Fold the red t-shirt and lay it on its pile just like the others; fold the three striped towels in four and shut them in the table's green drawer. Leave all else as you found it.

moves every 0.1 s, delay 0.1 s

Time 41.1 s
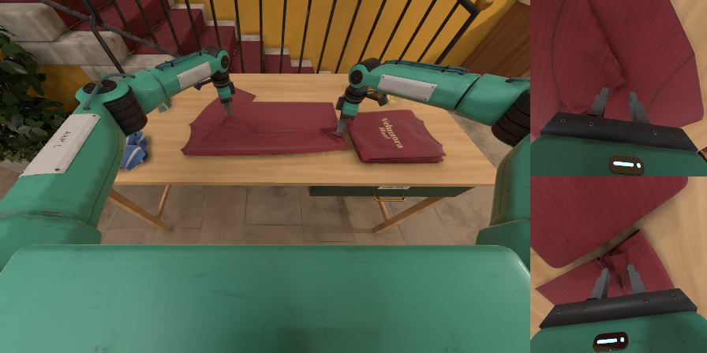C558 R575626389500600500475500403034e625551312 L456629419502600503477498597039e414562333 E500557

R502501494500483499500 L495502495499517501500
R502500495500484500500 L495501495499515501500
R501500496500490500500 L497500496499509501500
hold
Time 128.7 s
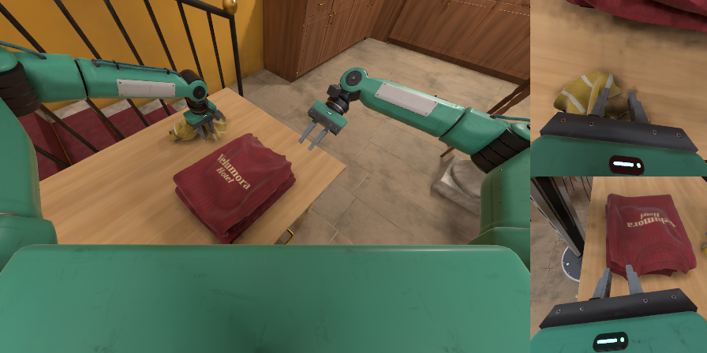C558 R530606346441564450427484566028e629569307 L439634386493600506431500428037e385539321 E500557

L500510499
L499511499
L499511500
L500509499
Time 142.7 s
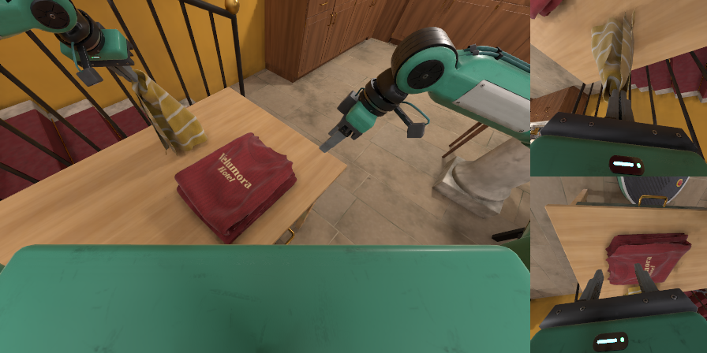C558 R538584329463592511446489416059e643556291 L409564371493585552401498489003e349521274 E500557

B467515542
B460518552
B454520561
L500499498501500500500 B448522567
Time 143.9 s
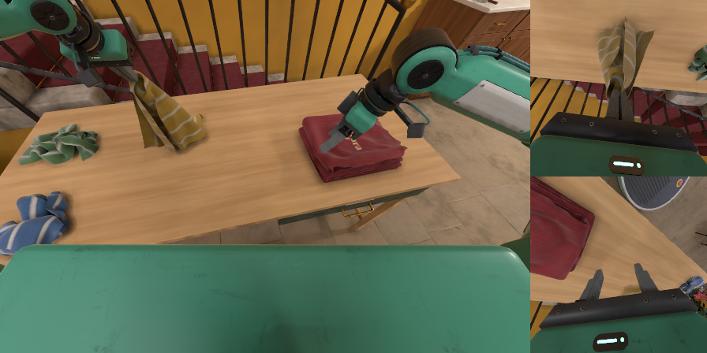C558 R539583329464593512446490416059e641556293 L409564371493585553401499489003e347521268 E500557

Le502496501 B458518555
R502500500 B466516545
B474513535
B482509524
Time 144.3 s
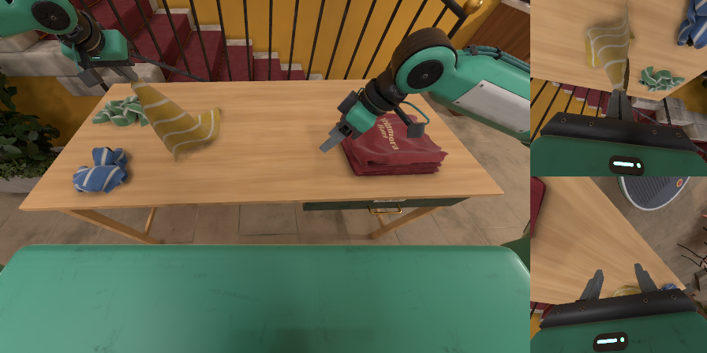C558 R539584330464593512446490416059e643556294 L409564372493584553401499489003e349520273 E500557

B490504513
hold
hold
hold
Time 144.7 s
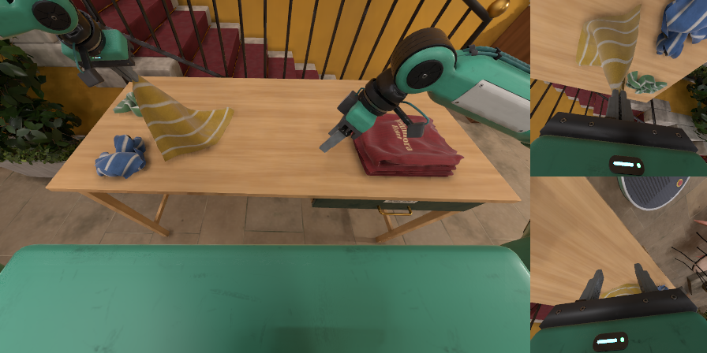C558 R539584330464593512446489416059e644556293 L409564372493585553401499489003e350520275 E500557

hold
hold
hold
hold
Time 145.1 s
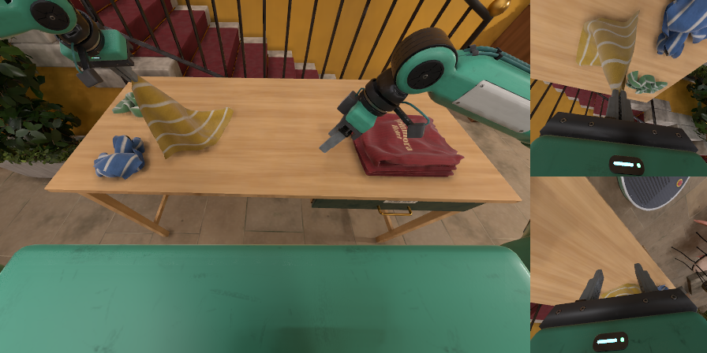C558 R539584329464592512446489416059e644556292 L409564371493585553401499489003e349520274 E500557

R501500500
hold
hold
hold
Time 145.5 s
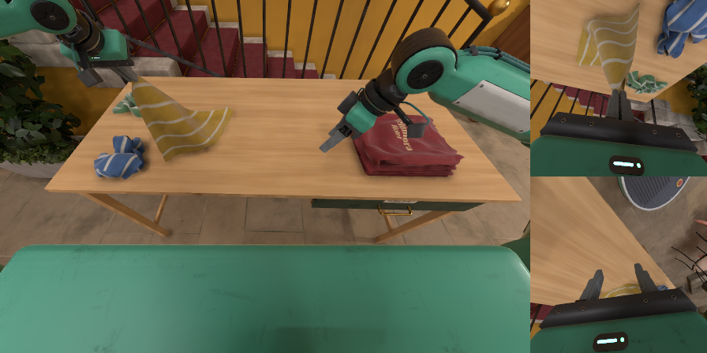C558 R539584329464592512446489416059e644556292 L409564371493585553401499489003e349520274 E500557

hold
hold
hold
hold
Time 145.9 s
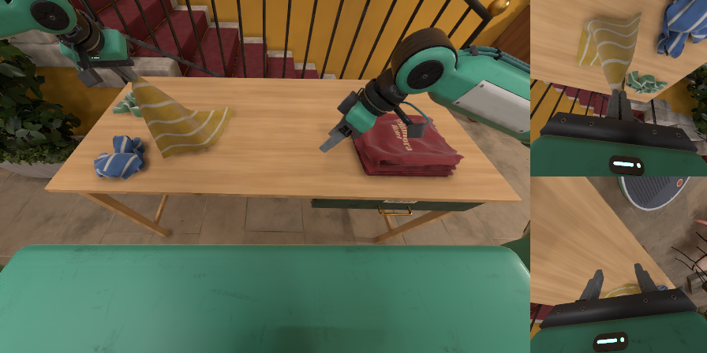C558 R539584329464592512446489416059e644556292 L409564371493585553401499489003e349520274 E500557

hold
hold
hold
hold
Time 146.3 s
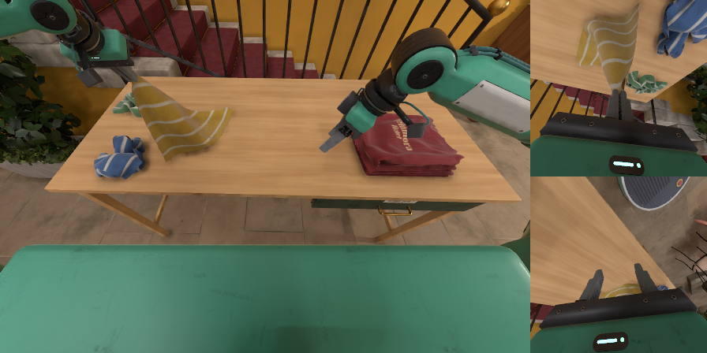C558 R539584329464592512446489416059e644556292 L409564371493585553401499489003e349520274 E500557

hold
hold
hold
hold
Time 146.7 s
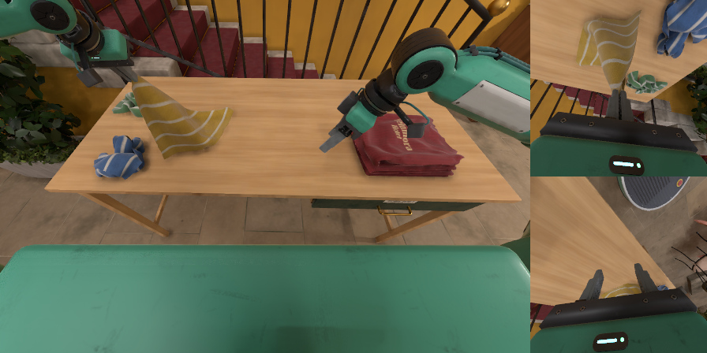C558 R539584329464592512446489416059e644556292 L409564371493585553401499489003e349520274 E500557

hold
hold
hold
hold
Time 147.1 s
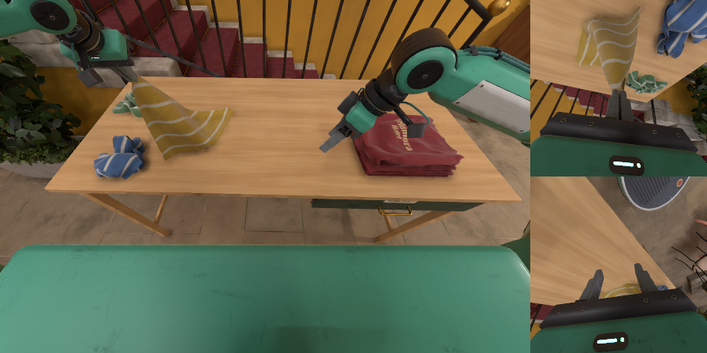C558 R539584329464592512446489416059e644556292 L409564371493585553401499489003e349520274 E500557

hold
R493502499500499500500 L503504501499506503500
R485505500500498500497 L505510503497513505500
R482506501500498500500 L505512504496515506500
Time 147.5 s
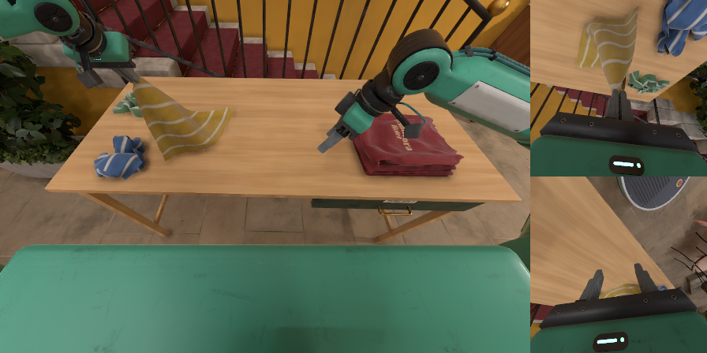C558 R537584329464592511447489416059e643557294 L410566372494585552400495495003e349520275 E500557

R483506501501498500500 L504512503496515506500
R484506500501498500500 L505511502497515506500
R483506499500498500496 L506511502497516506500
R483506500500498500500 L505511503497516506500e505498509
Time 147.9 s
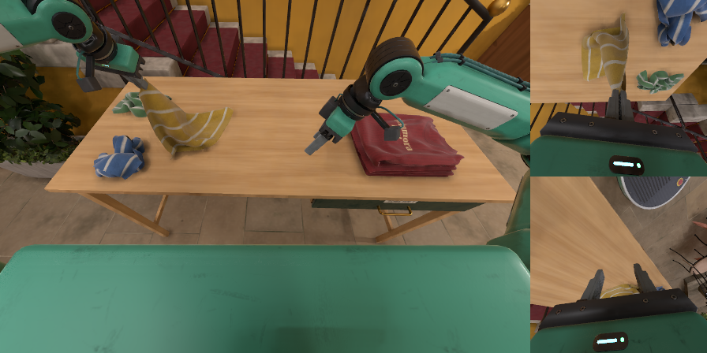C558 R528588330463592510450490414052e636559302 L412572374498588548404486522003e351522279 E500557

R484506501501497500500 L505511503497515506500
R484506500 L505511503497515506500
R482506500500498500496 L505512504496515506500
R478507501501496500500 L505513509497515506500
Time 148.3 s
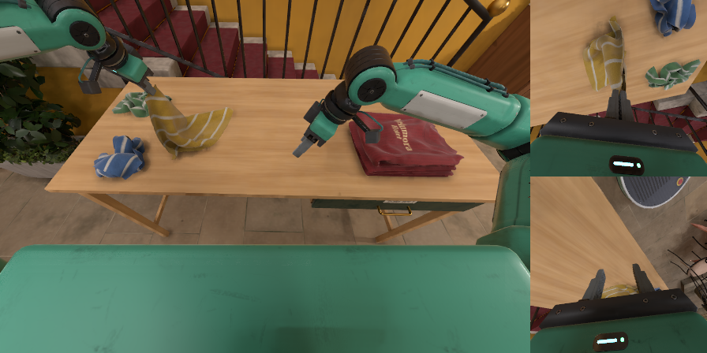C558 R520591331463593509453490412048e630560308 L414578376500590543413479545003e353521282 E500557

R474508502502495500497 L505516514497516506500
R473508502502495500500 L505517517497516506500
R473508502502495501500e477503517 L505517517498516506500e514500521
R473507502503495501500 L505517517498516507500e514500520
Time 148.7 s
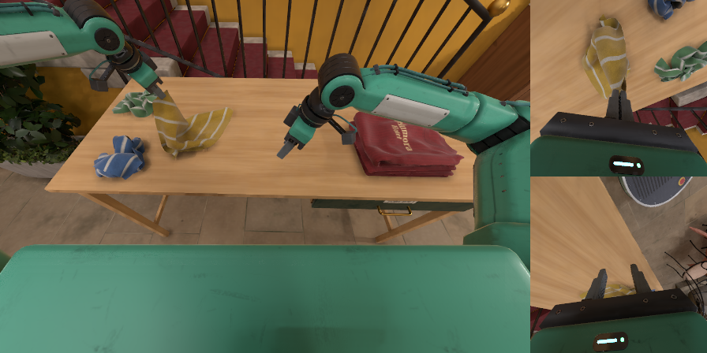C558 R510594332463592509459492409045e622562314 L416585382501592539426475563003e356522288 E500557

R473507502503495500495 L505516517498515507500e515501521
R472508502503495500500 L505517517498515506500
R471508502503494501500 L505517518498516506500
R468509502502494501500 L505518520498515506500
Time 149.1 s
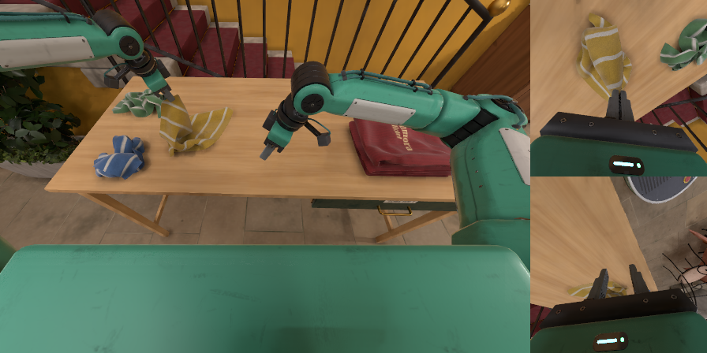C558 R497598333462592509467496406040e611563322 L418593391501594535446471579003e362523296 E500557

R465510503502493501497 L505520522497515505500
R464510503502493501500 L505522523496515505500
R464511503502493501500 L505521524497514505500
R463511503502493501500 L505520523497514504500e524511525
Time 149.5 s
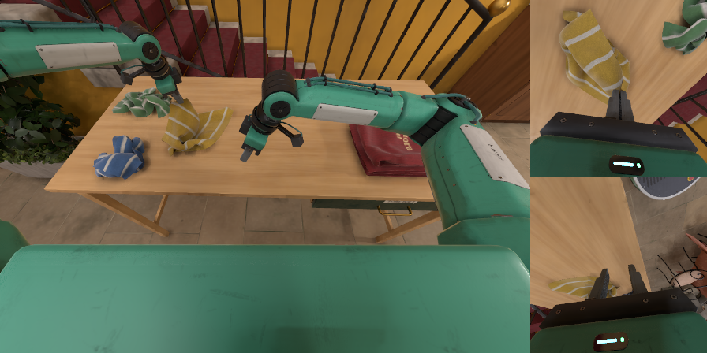C558 R480603335460591507478498402037e594567329 L420604402501596529471473592003e372529309 E500557

R466509503502493502500 L504519521497513504500e523513523
R480505501 L503511513499509503500e515510515
R494501499 L502503503
hold
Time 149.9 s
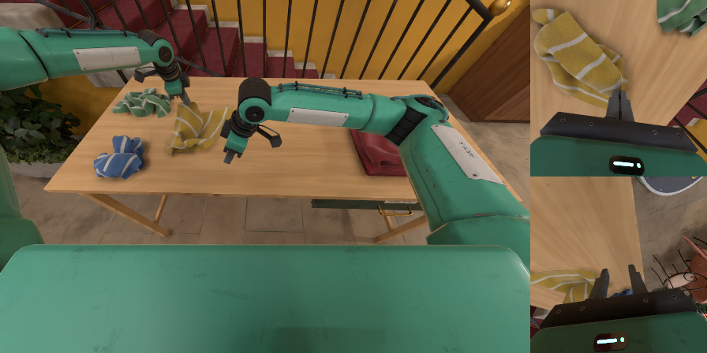C558 R470606336458591506485499401037e586569331 L421610408501597526484475595003e378532314 E500557

hold
hold
hold
R502500500
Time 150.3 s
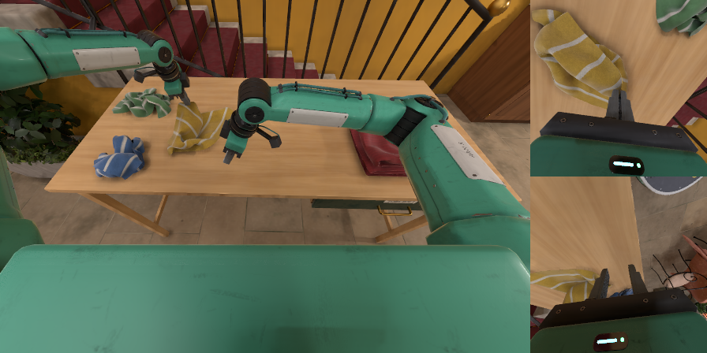C558 R470606336458590506484499401037e585570331 L421609408501596526484474595003e377532314 E500557

R502499500
R501499500
hold
hold
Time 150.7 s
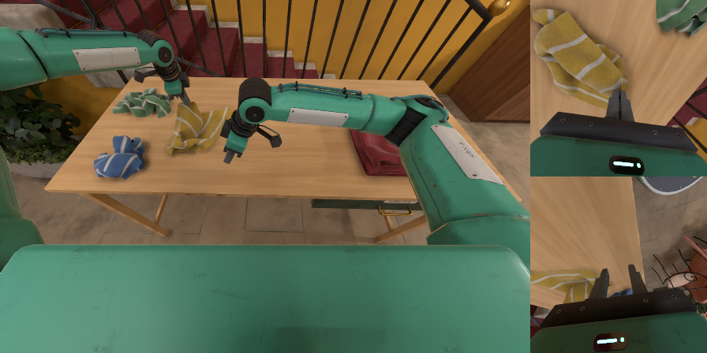C558 R470606337458590506484499401037e585570331 L421609408501596526484474595003e377532314 E500557

hold
R509498499501500502503 L505486496500507501500
R518496500502501505507 L509474493501514502500
R522495501502502506500 L511469492501517503500
R521495500502502506511e527502490 L512470492501517503500
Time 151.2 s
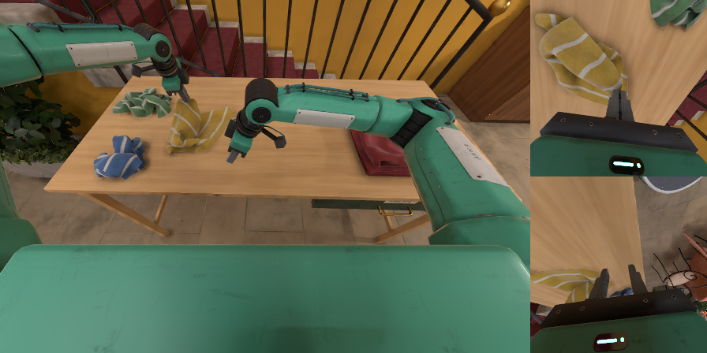C558 R474606337455589508484500401037e591571329 L423604407502596527494473596003e377530313 E500557

R519495501502502506500 L511471492500517503500
R519495501502502506514 L509471492500517503500e502488497
R519496501502502506500 L509470492501517503500
R520496500501502505504 L511471492501517503500
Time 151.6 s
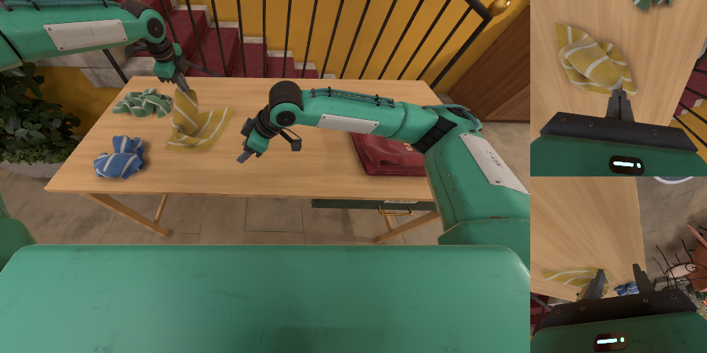C558 R483603338446584512480502402052e606573323 L427590404505596527523473593003e375523310 E500557

R520496501501502505500 L510471492501517503500
R520495502502502506504 L510471492501516502500
R519496500502502506500 L510471492501516502500e503491499
R519496501502502506500 L510471492501517503500e504490499
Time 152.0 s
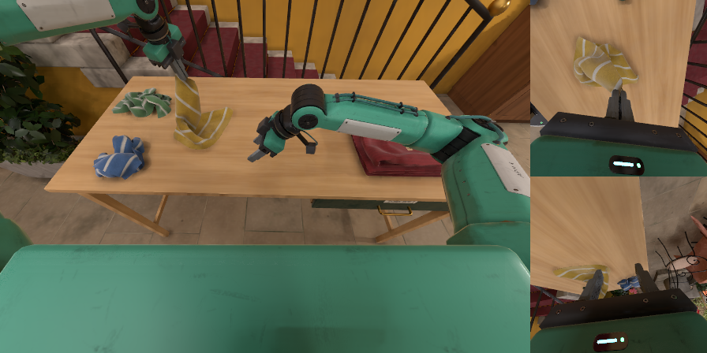C558 R491602338440578516477502403060e617575316 L431577401508596527547473584003e375520308 E500557

R517496502502502506500 L511473492502517503500e504492499
R515497503502502506503 L512476492503516502500e502494498
R513498504502501506500 L513476493504515501500
R513498504502502506500 L513476493504515501500
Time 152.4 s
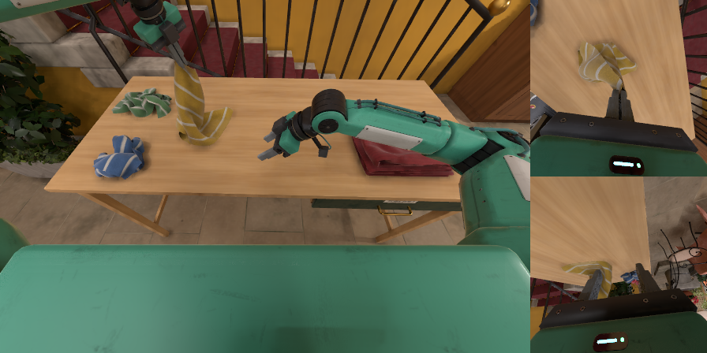C558 R498600340434572520474503403063e625577308 L436566398511595528567472569003e375516306 E500557

R513498504502502506500 L513477492505516502500
R513498504502502505503 L513477492505516502500
R513498503502502505500 L513476492504516502500e503493499
R513497503502502506500 L513476492504516502500e503492498
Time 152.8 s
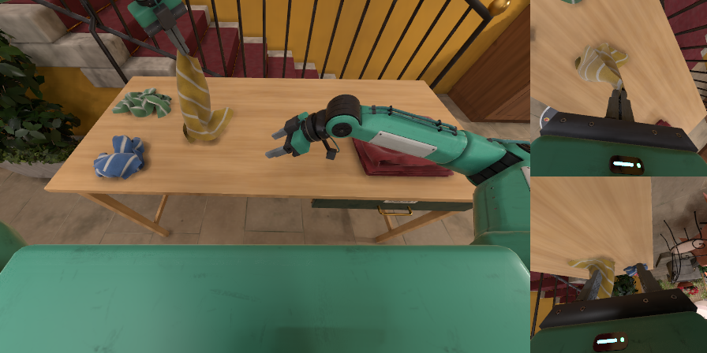C558 R503600342429567523472503404066e630578303 L441557395515594531581470551003e375515306 E500557

R514497504502502506500 L513476492505515501500
R514498504502502506500 L513477492505515501500
R513498504502502506500 L513477492504516502500
R513498504502502506504 L513477492504516502500
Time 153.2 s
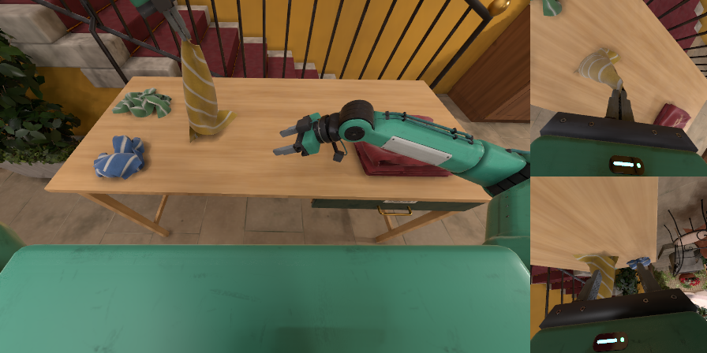C558 R509599344424559527469503405066e637579295 L447548392520592533591470529003e375512304 E500557

R513498504502502506500 L513476492504516501500
R513497504502502506500 L513477492505516502500e506493501
R512498506502502506500 L515481493505516503500
R512499507503502507500 L517484493505516503500
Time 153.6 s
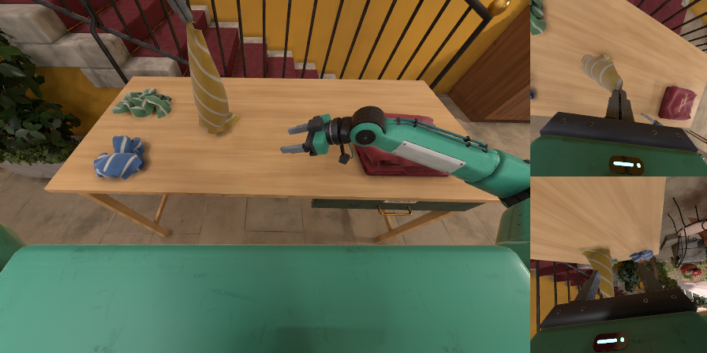C558 R515599346420551531466503406070e642579288 L453538389525591534596472504003e377510304 E500557

R512500508503503508500 L518486494505516503500
R511500508503503508500 L518486495506517504500
R511499508503503508500 L518485494506517504500e511495505
R511499508503503508500 L518485494506517504500e511494504
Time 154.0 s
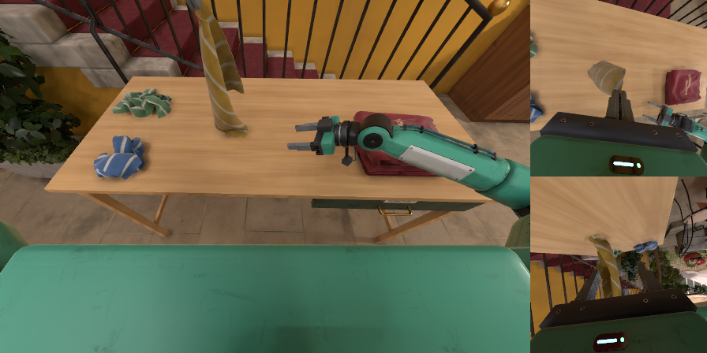C558 R520599350415539536462502408070e646581280 L461531387529589534594479474003e381507306 E500557

R511499507503503508500 L518485494506517503500e511496506
R511499507503502508500 L517486494506516503500
R511500508503502508500 L517486494505516504500
R510500508502503508500 L516487494505516504500
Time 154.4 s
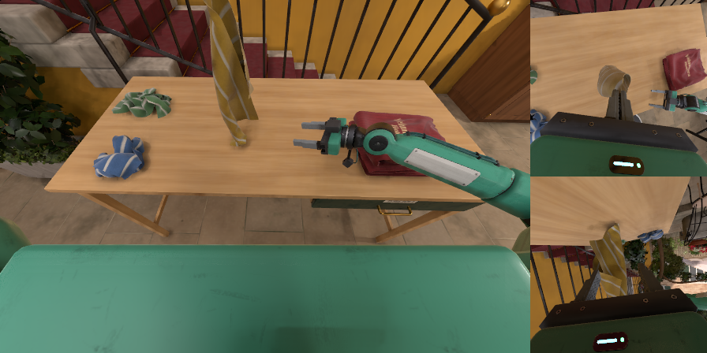C558 R526598354413527541458501409070e648583275 L469524385533588534586487450003e386505309 E500557

R506499504501502505500 L510492496503510502500
hold
R499499499
L498499498
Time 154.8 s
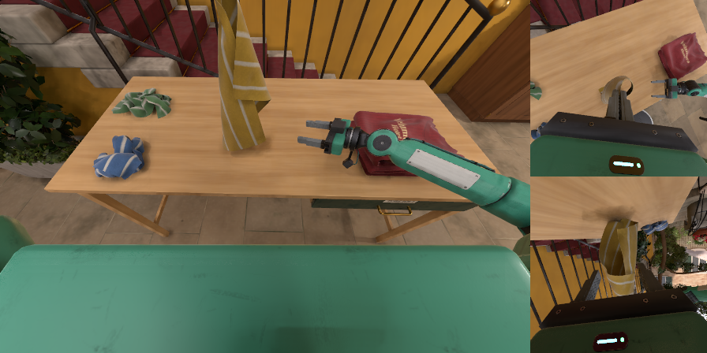C558 R528598356412521543456500410070e648586273 L473522384534588533580492440003e387505309 E500557

R499499499
hold
hold
R498499498
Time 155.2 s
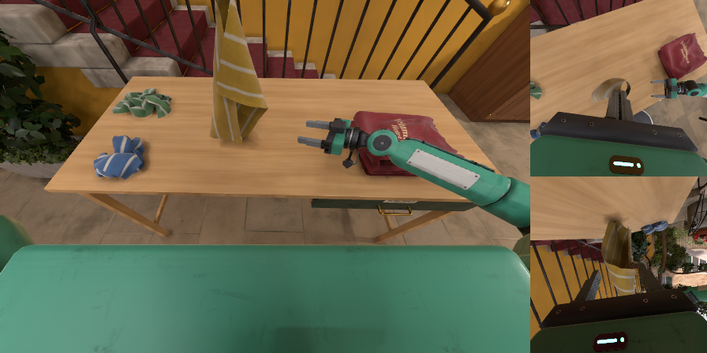C558 R528599356412521543456500410070e648586273 L473522384534588533580492440003e387505309 E500557

R497498498 L498499498
hold
hold
hold
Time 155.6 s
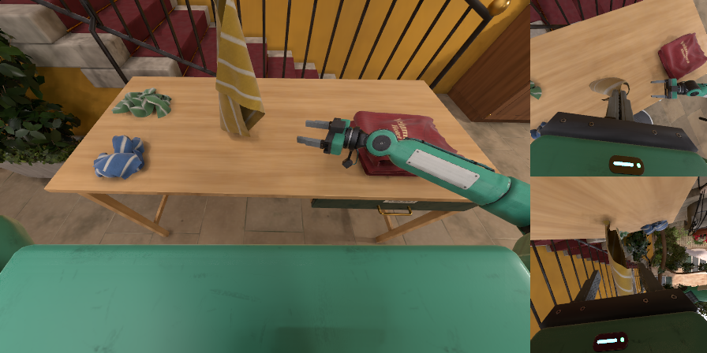C558 R527598356412521543456500410070e648586273 L473522384534588533580492440003e387505309 E500557

hold
hold
hold
hold
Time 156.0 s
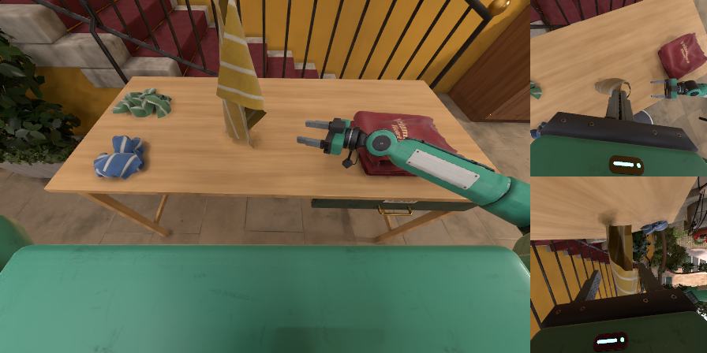C558 R527598356412521543456500410070e648586273 L473522384534588533580492440003e387505309 E500557

hold
hold
hold
hold
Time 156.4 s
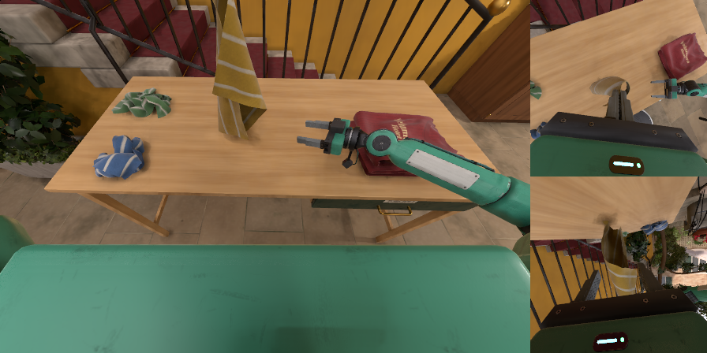C558 R527598356412521543456500410070e648586273 L473522384534588533580492440003e387505309 E500557

hold
hold
hold
hold
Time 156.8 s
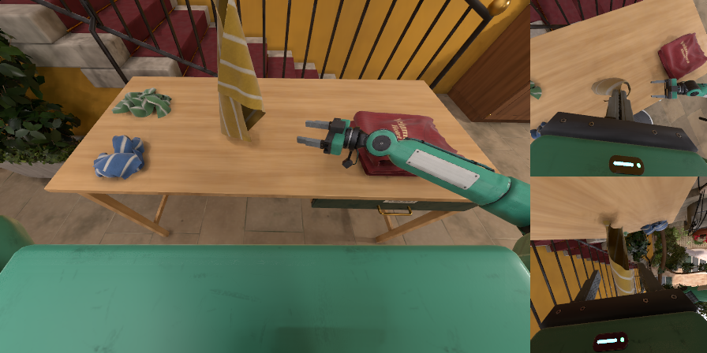C558 R527598356412521543456500410070e648586273 L473522384534588533580492440003e387505309 E500557

hold
hold
hold
hold
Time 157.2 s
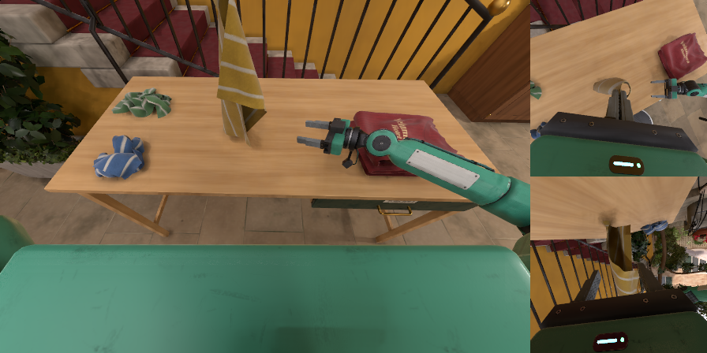C558 R527598356412521543456500410070e648586273 L473522384534588533580492440003e387505309 E500557

hold
hold
hold
hold
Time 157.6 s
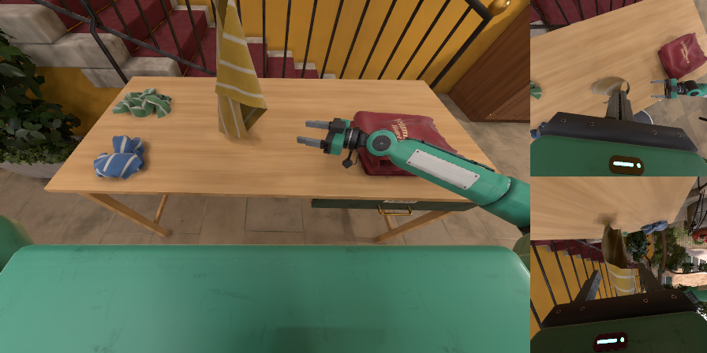C558 R527598356412521543456500410070e648586273 L473522384534588533580492440003e387505309 E500557

hold
hold
hold
hold
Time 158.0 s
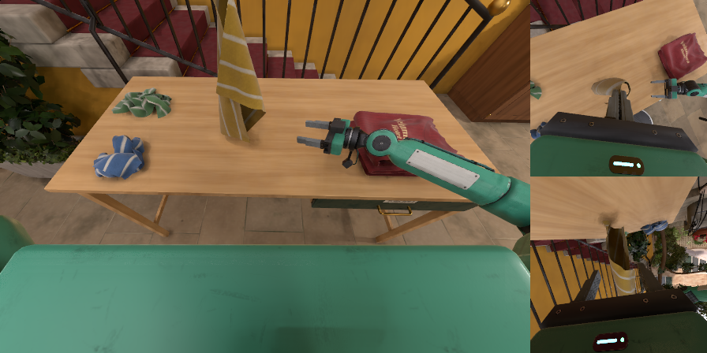C558 R527598356412521543456500410070e648586273 L473522384534588533580492440003e387505309 E500557

hold
hold
hold
hold
